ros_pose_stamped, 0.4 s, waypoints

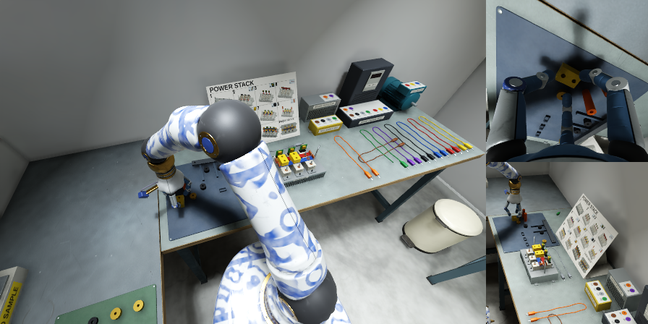R 440 291 46, 0 1 -100, 100 2 0, 45, tips 0 -31 147, 26 15 147, -26 15 147. Base. Camera 16 135 690, 64 -13 -76, -20 -98 0
pose: {position: {x: 0.4403, y: 0.2913, z: 0.0460}, orientation: {x: -0.701, y: -0.713, z: -0.002, w: 0.004}}
gripper: {position: 0.0451}
thumb: {thumb_x: 0.0000, thumb_y: -0.0308, thumb_z: 0.1468}
index: {index_x: 0.0265, index_y: 0.0152, index_z: 0.1466}
middle: {middle_x: -0.0261, middle_y: 0.0153, middle_z: 0.1470}
base: {forward: 0.0000, left: 0.0000, turn_left: 0.000}

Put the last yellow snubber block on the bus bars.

pose: {position: {x: 0.4404, y: 0.2927, z: 0.0247}, orientation: {x: -0.701, y: -0.713, z: -0.002, w: 0.003}}
gripper: {position: 0.0467}
thumb: {thumb_x: 0.0000, thumb_y: -0.0314, thumb_z: 0.1468}
index: {index_x: 0.0274, index_y: 0.0156, index_z: 0.1466}
middle: {middle_x: -0.0270, middle_y: 0.0157, middle_z: 0.1470}
base: {forward: -0.0001, left: 0.0000, turn_left: 0.000}
